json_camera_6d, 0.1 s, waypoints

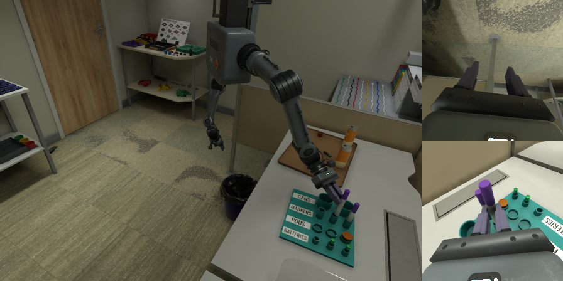R 511 237 999, 44 82 -37, -86 26 -45, 17. L 66 50 1986, 28 52 81, -77 -38 51, 60. Base. Camera 1581, 4 -83 -56
{"right": {"position": [0.511, 0.237, 0.999], "rotation": [0.273, -0.509, -0.816, -0.856, 0.258, -0.447], "gripper": 0.017}, "left": {"position": [0.066, 0.050, 1.986], "rotation": [-0.568, 0.769, -0.294, -0.774, -0.378, 0.508], "gripper": 0.060}, "base": [0.000, 0.000, 0.000]}

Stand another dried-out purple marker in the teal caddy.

{"right": {"position": [0.510, 0.263, 1.017], "rotation": [0.280, -0.504, -0.817, -0.856, 0.254, -0.450], "gripper": 0.012}, "left": {"position": [0.066, 0.050, 1.986], "rotation": [-0.566, 0.772, -0.290, -0.774, -0.376, 0.509], "gripper": 0.060}, "base": [0.000, 0.000, 0.000]}
